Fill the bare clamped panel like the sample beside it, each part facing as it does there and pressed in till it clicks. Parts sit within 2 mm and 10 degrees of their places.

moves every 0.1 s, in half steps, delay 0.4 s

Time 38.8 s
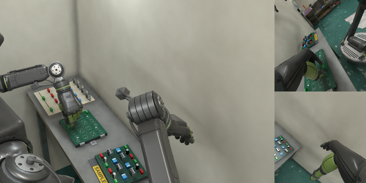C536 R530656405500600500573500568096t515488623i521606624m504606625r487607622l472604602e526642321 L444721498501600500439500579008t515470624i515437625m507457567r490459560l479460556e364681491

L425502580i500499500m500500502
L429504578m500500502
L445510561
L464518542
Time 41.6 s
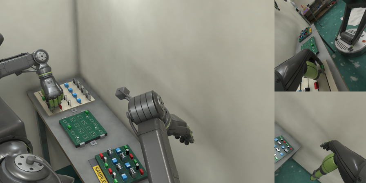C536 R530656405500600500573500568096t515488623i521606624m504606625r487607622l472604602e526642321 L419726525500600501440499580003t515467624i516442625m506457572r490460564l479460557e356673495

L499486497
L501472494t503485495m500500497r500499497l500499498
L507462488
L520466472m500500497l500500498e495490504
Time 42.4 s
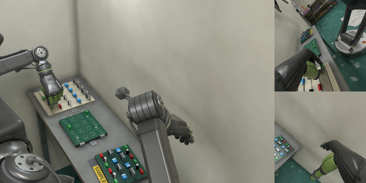C536 R530656405500600500573500568096t515488623i521606624m504606625r487607622l472604602e526642321 L421720523500600501440499580002t515467624i517442625m506456565r491459557l479459552e355672495

L570498411
L569498410
L568498411
L564502419
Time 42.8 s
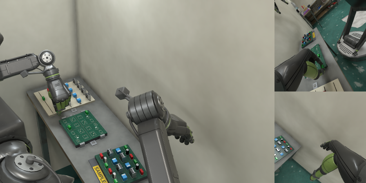C536 R530656405500600500573500568096t515488623i521606624m504606625r487607622l472604602e526642321 L433718508500600501440499580003t515467624i517442625m506455564r490458557l478458551e356674494

L553506431498502499500
L537512452
L522518471500500500500
L508514486
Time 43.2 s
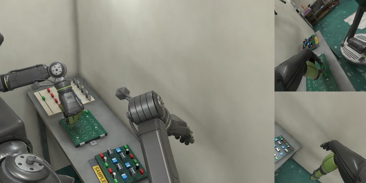C536 R530656405500600500573500568096t515488623i521606624m504606625r487607622l472604602e526642321 L449718489500600501440499580003t515467624i517442625m506455563r490458556l478458551e365680492

L500508496
hold
hold
Lt504484495r500499500
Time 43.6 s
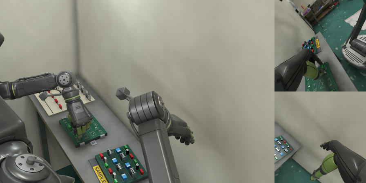C536 R530656405500600500573500568096t515488623i521606624m504606625r487607622l472604602e526642321 L456722480499600501440499580003t515467624i517442625m506454563r490458556l478458551e373685489

hold
hold
hold
L496498500
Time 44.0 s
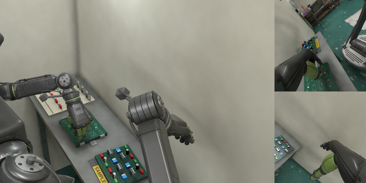C536 R530656405500600500573500568096t515488623i521606624m504606625r487607622l472604602e526642321 L456722480500600501440499580003t515467624i517442625m506454563r490458556l478458551e373685489

hold
hold
hold
L499504502495506497500
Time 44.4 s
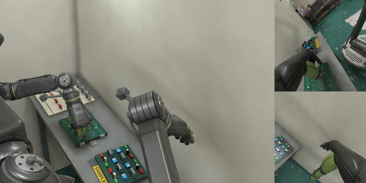C536 R530656405500600500573500568096t515488623i521606624m504606625r487607622l472604602e526642321 L456722480500600501440499580003t517467624i517442625m506455563r490457556l478458551e373685489

L498508504489512494500
L498506504
L499502502
L499500497
hold
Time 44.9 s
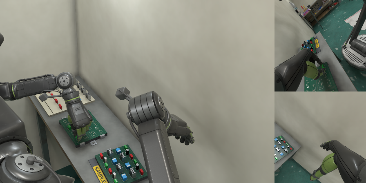C536 R530656405500600500573500568096t515488623i521606624m504606625r487607622l472604602e526642321 L456723480500600499442501581003t517467624i517442625m506455563r490457556l478458551e373685489

hold
L499498502
L498498504t501484495
L496498503
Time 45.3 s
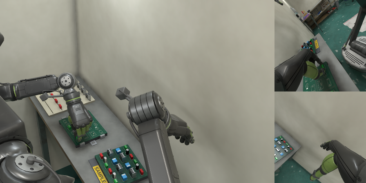C536 R530656405500600500573500568096t515488623i521606624m504606625r487607622l472604602e526642321 L456724480502600496445505583003t517467624i517442625m506455563r490457556l478458551e373686488

L496500500
L496502498
hold
hold
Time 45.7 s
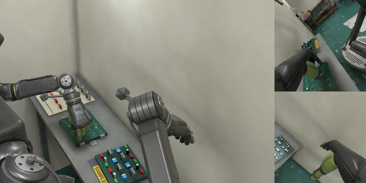C536 R530656405500600500573500568096t515488623i521606624m504606625r487607622l472604602e526642321 L456724480502600496445505583003t517467624i517442625m506455563r490457556l478458551e373686488

hold
L500510500t503475489i504525488m500501501l500500501
L498520499t505463481i507536479
L496528498t505463480i508536478
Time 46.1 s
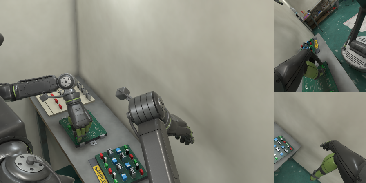C536 R530656405500600500573500568096t515488623i521606624m504606625r487607622l472604602e526642321 L456725480502600496445505583003t516466624i517442625m506455563r490457556l478458551e373686488

L498534499t504463481i508537478m500500499
L498536499t504464481
hold
hold
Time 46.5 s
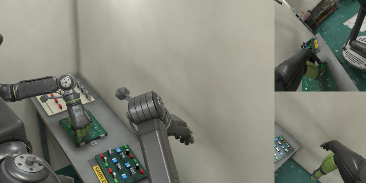C536 R530656404500600500573500568096t515488623i521606624m504606625r487607622l472604602e526642321 L456725480503600496445505583002t516465624i516442625m506455564r490457556l478458551e373686488

L498532499
L498522499
L498510499
L498500499
L498494499
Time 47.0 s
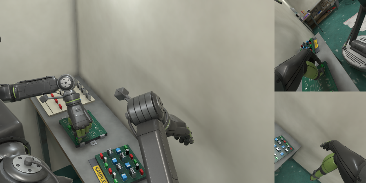C536 R530656404500600500573500568096t515488623i521606624m504606625r487607622l472604602e526642321 L456726480503600496445505583001t516465623i516442625m506455563r490457556l478458551e374686488

L498494499
L498494499
hold
hold
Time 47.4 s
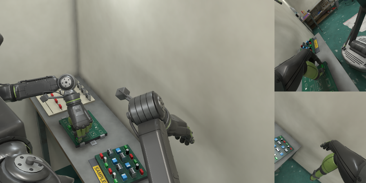C536 R530656405500600500573500568096t515488623i521606624m504606625r487607622l472604602e526642321 L456725480502600496445504583002t516465623i516442625m506455563r490457556l478458551e374686488

Lt503471487i506529485
Lt501490497i502511496
Lt500501500i500499500
Lt500503500i500497500
Lt500503500i499496500
hold
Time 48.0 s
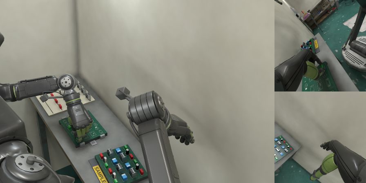C536 R530656405500600500573500568096t515488623i521606624m504606625r487607622l472604602e526642321 L456725480502600496445505583002t516466623i516442625m506455563r490457556l478458551e373686488

L498498499t500501500m500500501r500501501l500500501
L497494501i500499500m500501505r500502503l500502503
L497486501i500499500m500501504r500501503l501503505
L493476505500492500500t499500501m500501507r500502506l500501504
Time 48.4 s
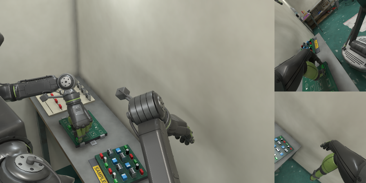C536 R530656405500600500573500568096t515488623i521606624m504606625r487607622l472604602e526642321 L456725480502600496445505583007t516469624i516439625m506455563r490457556l478458551e373686488

L487472511500480500500r500501505l500500503
L475480525500460500500m500499504r500500504l500500503
L464490542500438500500m500499503r500500502l501500502
L455498555500422500500r500500502
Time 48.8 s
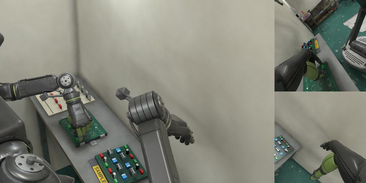C536 R530656405500600500573500568096t515488623i521606624m504606625r487607622l472604602e526642321 L456723480502600496445505583008t516470624i515437625m507456566r490458559l478460554e373685489

L450500559500414500500m500500502l501500501
L449500561499410502500e413484472
L451498562499408502500t500502500i500498500l500501501e428490466
L451498562501406503500e446500462
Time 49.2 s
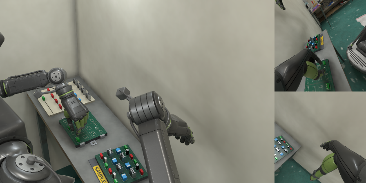C536 R530656405500600500573500568096t515488623i521606624m504606625r487607622l472604602e526642321 L452719486503600497423504564009t515470625i515436625m507456572r490459564l478460558e362684488

L451500562501406503500e464514458
L451500562499408502500e484530453
L450500564499408502500
L450500564500406504500
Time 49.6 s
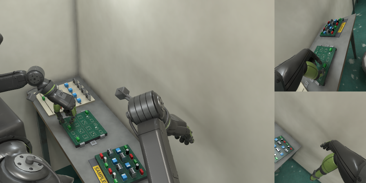C536 R530656405500600500573500568096t515488623i521606624m504606625r487607622l472604602e526642321 L441719500504600499400504502009t515470625i515436625m507456574r490459566l479461559e344680482

L450500564498406504500
L450500564498408504500
L451500562498408504500
L453500563498406504500
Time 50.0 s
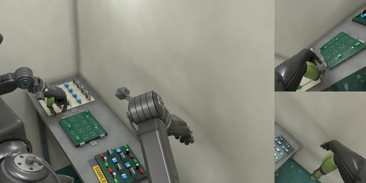C536 R530656405500600500573500568096t515488623i521606624m504606625r487607622l472604602e526642321 L430719514503600501422503438012t515472625i515435625m507456574r490459566l478461560e339685473

L454500561498408504500
L455500558496412503500
L458502553496420503500
L468506539497440501500
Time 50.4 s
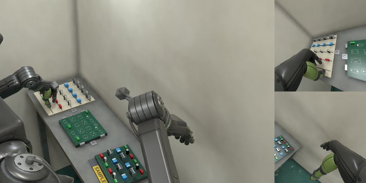C536 R530656405500600500573500568096t515488623i521606624m504606625r487607622l472604602e526642321 L419719528501600501479501402012t515472625i515435625m507456574r490459566l478461560e348694468

L481510524499460502500
L491510509499480502500e517498511
L497506501499492502500
hold
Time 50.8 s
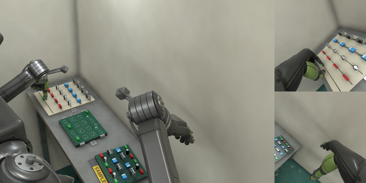C536 R530656405500600500573500568096t515488623i521606624m504606625r487607622l472604602e526642321 L409719541501600500543500410012t515472625i515435625m507456574r490459566l478461560e364697472

hold
L500498500
hold
hold
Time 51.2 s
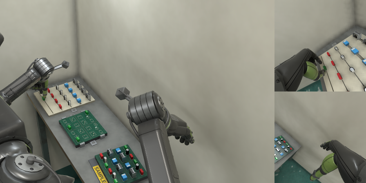C536 R530656405500600500573500568096t515488623i521606624m504606625r487607622l472604602e526642321 L406721544500600499560500420012t515472625i515435625m507456574r490459566l478461560e368697474

hold
L499508497501504498500
L499516497501506498500
L497516496500504500500
L498512499
L498508499
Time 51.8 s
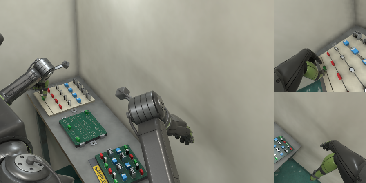C536 R530656405500600500573500568096t515488623i521606624m504606625r487607622l472604602e526642321 L406721544500600499560500420012t515472625i515435625m507456574r490459566l478461560e368697474

L498504499t500493500i500505500
L498502499502498501500
L498500499502496501500t500494500i500505500
Lt500494500i500505500
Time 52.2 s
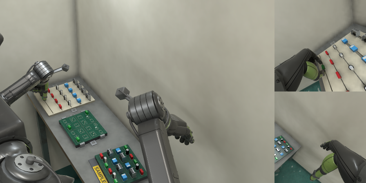C536 R530656405500600500573500568096t515488623i521606624m504606625r487607622l472604602e526642321 L406725544500600500558500418012t515472625i515435625m507456574r490459566l478461560e367698472

Lt501494498i501506498l500500499
L501500498t501488495i502512495m500500497r500500497l501500497
Lt502483493i503517493
Lm500500497r500500497l501499497
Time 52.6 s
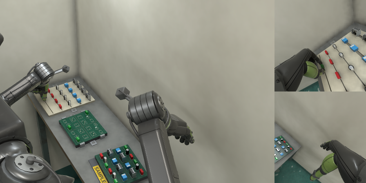C536 R530656405500600500573500568096t515488623i521606624m504606625r487607622l472604602e526642321 L406726544499600500559500419004t515467625i515438626m507456574r490459566l478461560e368698472

L498498499m500500497r500500497l501499497
Lm500500497
Lm500500497r500500497l500500498
hold
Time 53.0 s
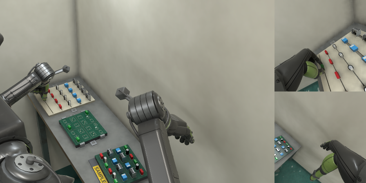C536 R530656405500600500573500568096t515488623i521606624m504606625r487607622l472604602e526642321 L406726544500600500559500419002t515465624i516440625m507456571r490459563l479461557e368698472

L498492499m500500497r500499497l500500498
L498484499
L502470496500506500500m500500497l500499498
L508462493498514499500m500500497r499499498
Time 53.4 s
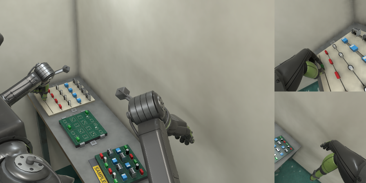C536 R530656405500600500573500568096t515488623i521606624m504606625r487607622l472604602e526642321 L406726544500600500559500419002t515465624i516440625m507456568r490460560l479460554e368698472

L522466484499534497500
L538480475501556498500
L550490466500576500500m500499500r500499499l500499499e453490495
L559496461500586500500e448484499
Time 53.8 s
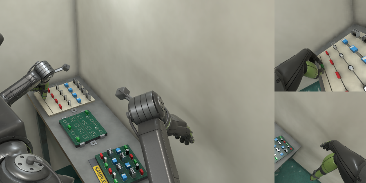C536 R530656405500600500573500568096t515488623i521606624m504606625r487607622l472604602e526642321 L406723544499600500558501418002t515465624i516440625m507456565r491459557l479460552e368698473

L563500459501590498500e451482503
L564500457501592498500
L563498459499594497500
L563498459499594497500
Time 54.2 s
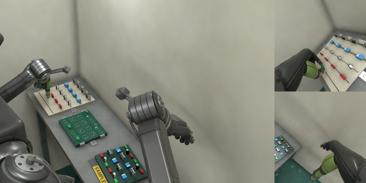C536 R530656405500600500573500568096t515488623i521606624m504606625r487607622l472604602e526642321 L414718539500600500522500402002t515465624i516440625m507456563r490458556l478459551e361696472

L565500460499592497500
L565498460501592498500
L563498459501592498500
L563498459499592497500
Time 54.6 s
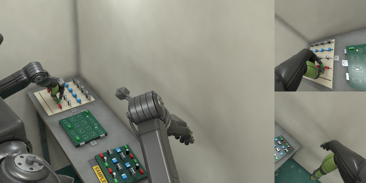C536 R530656405500600500573500568096t515488623i521606624m504606625r487607622l472604602e526642321 L429718530499600500455500411002t515465624i516440625m507455563r490457555l478458550e352692475

L565498460498594499500e562488537
L565496460500594500500e582494533
L565496460499592497500
L564496461499592497500
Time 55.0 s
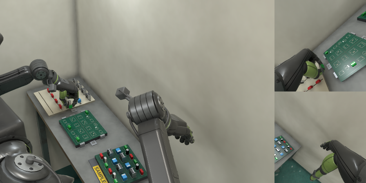C536 R530656405500600500573500568096t515488623i521606624m504606625r487607622l472604602e526642321 L443719522499600501408500460002t515465624i516440625m507455563r490457555l478458550e353685483

L561500462501588498500
L555502466503578499500
L538510475500558500500
L522516484500536500500
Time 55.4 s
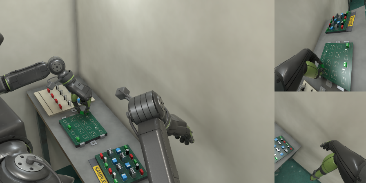C536 R530656405500600500573500568096t515488623i521606624m504606625r487607622l472604602e526642321 L457719513499600500404499528002t515465624i516440625m507455563r490457555l478458550e369683490

L509516491501518498500
L499510497
hold
L497500501
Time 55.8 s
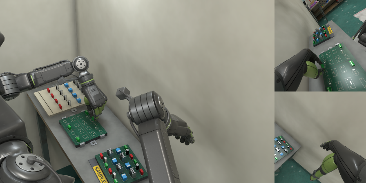C536 R530656405500600500573500568096t515488623i521606624m504606625r487607622l472604602e526642321 L469720506500600500434500575002t515465624i516440625m507455563r490457555l478458550e390679493

hold
hold
L498500499
L498504499500502500500
